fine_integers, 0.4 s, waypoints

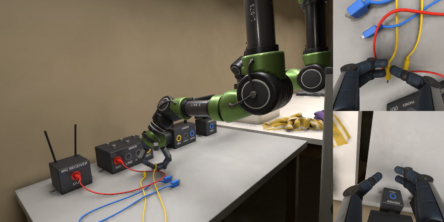R 400 -330 152, 0 0 -100, -34 94 0, 27, tips 0 -23 146, 12 21 146, -12 21 146. L 421 274 24, 0 0 -100, 63 78 0, 4, tips 0 11 126, 12 -9 130, -12 -11 129. Base. Camera -209 768 385, 73 -66 -18, -68 -73 -7
40015,-32979,15208,-5475,30925,34,2687,0,-2259,14553,1151,2138,14638,-1152,2138,14638,42090,27396,2388,10489,29606,-33,362,0,1054,12647,1151,-943,12980,-1151,-1095,12937,0,0,0

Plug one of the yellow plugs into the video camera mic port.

40001,-32940,15199,-5396,30935,107,2737,0,-2227,14554,1151,2121,14648,-1151,2121,14648,43058,20192,5789,7952,30325,-136,0,0,61,12064,1152,-47,12511,-1151,-148,12500,29,5,-11
